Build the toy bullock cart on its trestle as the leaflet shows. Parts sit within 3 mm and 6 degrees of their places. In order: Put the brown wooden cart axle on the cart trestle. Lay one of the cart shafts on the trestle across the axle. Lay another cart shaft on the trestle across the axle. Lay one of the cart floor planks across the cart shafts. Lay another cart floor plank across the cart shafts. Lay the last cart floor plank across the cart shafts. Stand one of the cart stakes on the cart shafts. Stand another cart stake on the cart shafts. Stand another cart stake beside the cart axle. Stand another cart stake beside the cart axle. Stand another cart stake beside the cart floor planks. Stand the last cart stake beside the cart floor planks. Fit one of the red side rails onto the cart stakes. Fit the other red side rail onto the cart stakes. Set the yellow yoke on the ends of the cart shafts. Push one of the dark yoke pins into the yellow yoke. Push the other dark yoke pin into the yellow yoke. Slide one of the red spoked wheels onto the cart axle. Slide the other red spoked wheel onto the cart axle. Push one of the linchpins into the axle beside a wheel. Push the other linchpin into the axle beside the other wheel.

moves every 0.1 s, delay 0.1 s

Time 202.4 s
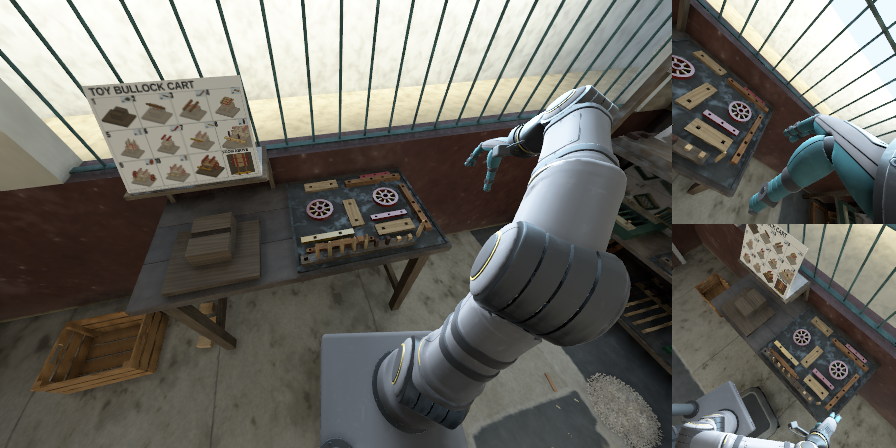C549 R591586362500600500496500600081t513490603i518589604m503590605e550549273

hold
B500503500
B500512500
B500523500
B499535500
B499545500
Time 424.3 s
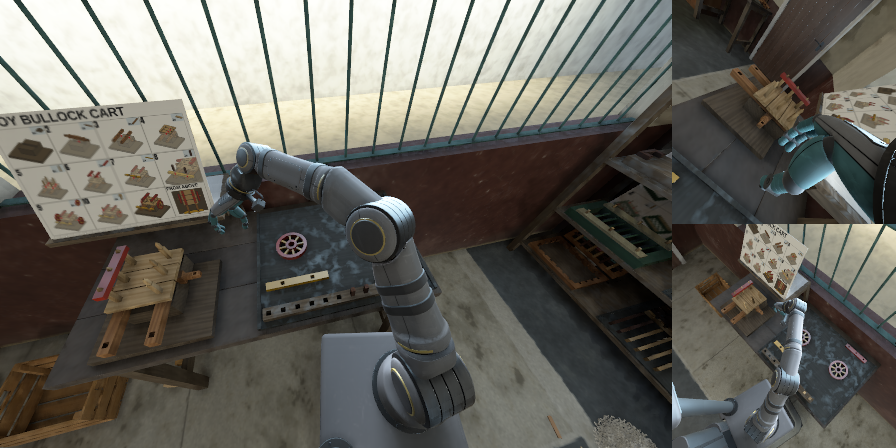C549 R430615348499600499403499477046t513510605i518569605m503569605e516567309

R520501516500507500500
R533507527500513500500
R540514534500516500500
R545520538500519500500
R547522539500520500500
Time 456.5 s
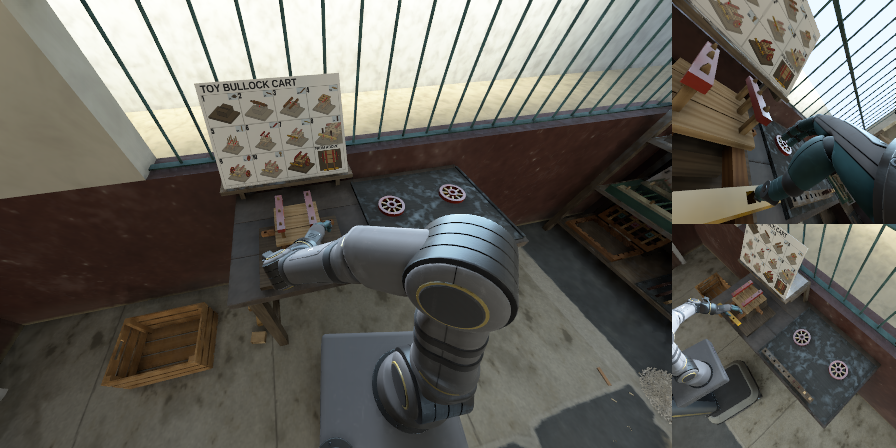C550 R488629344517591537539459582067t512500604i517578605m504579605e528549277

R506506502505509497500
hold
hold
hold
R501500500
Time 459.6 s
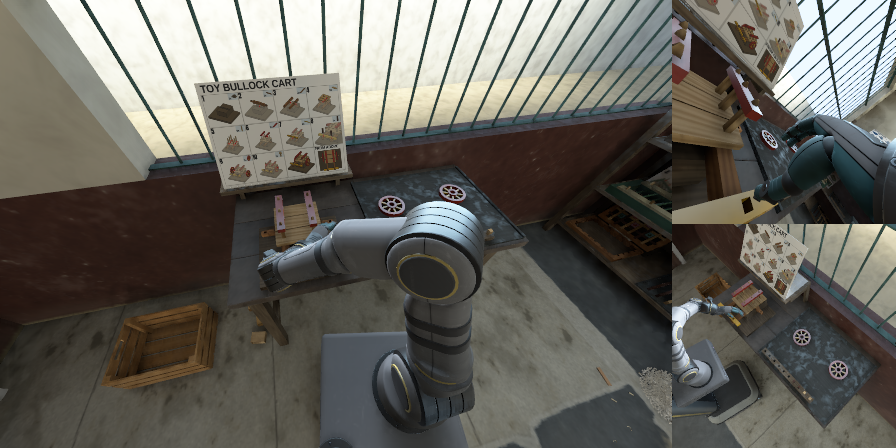C550 R491630344526588540547452574067t513500605i517578605m504579605e526551283

R469495492500500499500
R461498490
R457501489
R460502489
R469505492e479518516
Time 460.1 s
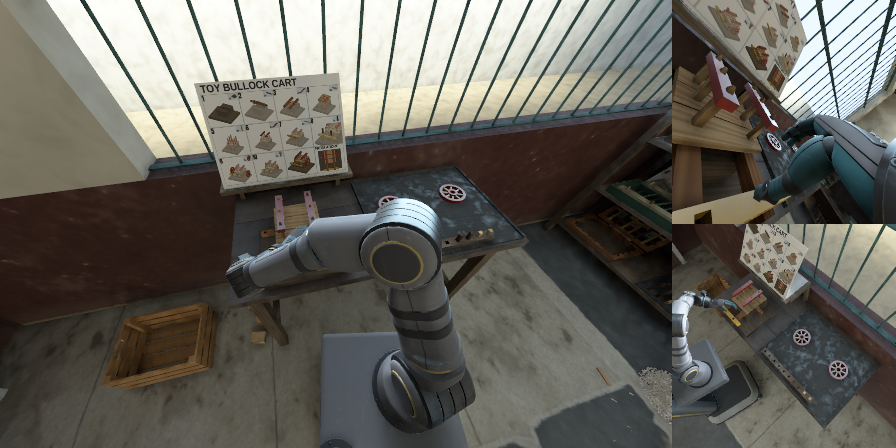C550 R476629340527588540547452574067t513500605i517578605m504579605e519556289

R479508495
R489507498
hold
hold
hold
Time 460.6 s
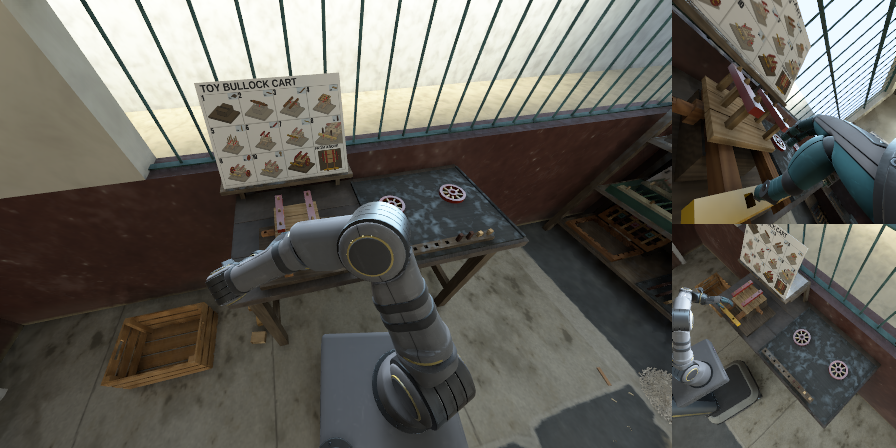C550 R468631338526588540547452574067t513500605i517578605m504579605e512561294

hold
hold
R501499500500501500500
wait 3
R502505501500500501500
R502509501
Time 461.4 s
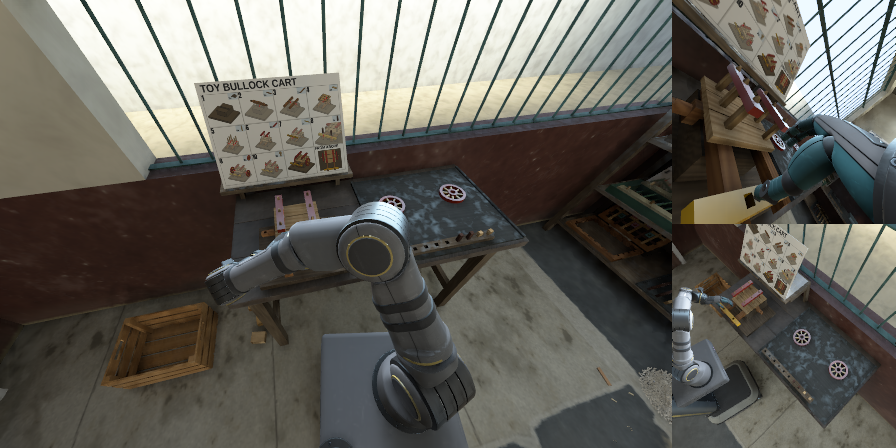C550 R468631338527588540547452574067t513500605i517578605m504579605e512561294

R502511501
R501508501
R499505501
R498502501
hold
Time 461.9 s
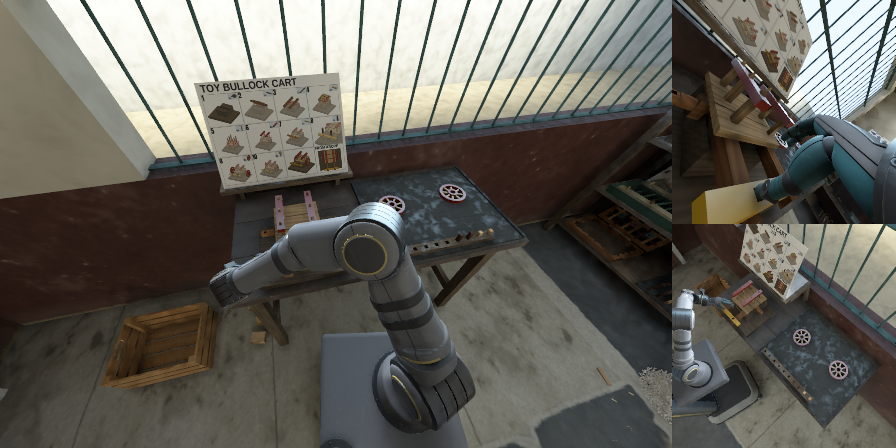C550 R468635338526588540548452574066t513501605i517578605m504579605e511563296

hold
Rt500498500
R501499500
R501494500
R501488500
R501486500
R501487500
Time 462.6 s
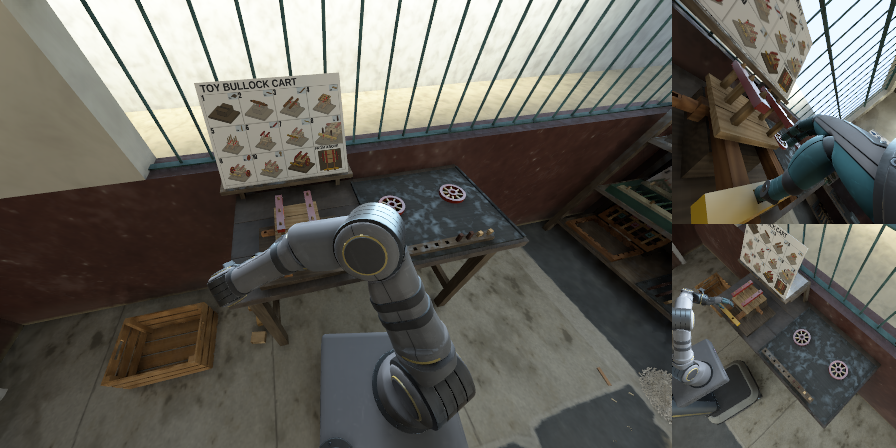C550 R468633338526588540548452574067t512499605i517578605m504579605e511562295

R501492501
Rt500501500
hold
hold
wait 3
R510496502
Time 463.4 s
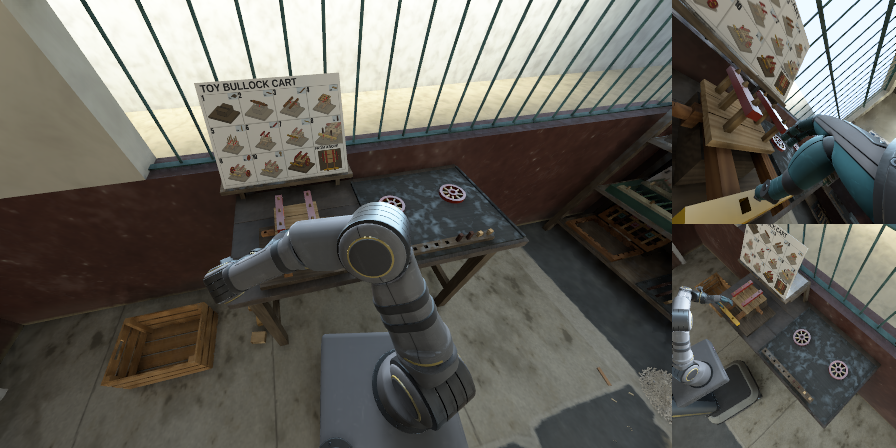C550 R468630338526588540548452574066t513500605i517578605m504579605e512561294

R520493504
R533494507
R541498509501500500500
R544501510
R541502509
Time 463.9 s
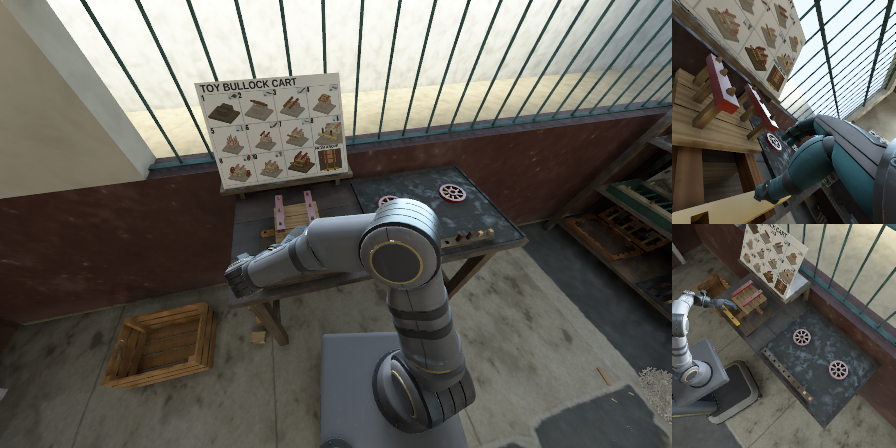C550 R479629341526588541547452574066t513500605i517578605m504579605e519556290

R532505507
R523507505e510496496
R513506503e505499501
R506503502
hold
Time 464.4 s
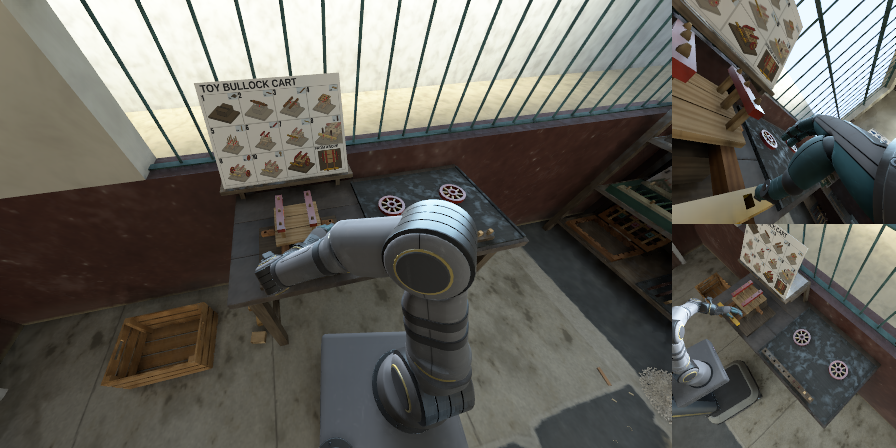C550 R491631343526587541547451573066t513500605i517578605m504579605e525552285

hold
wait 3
R500504501499499500500
R500509501
R500511501
R501509501
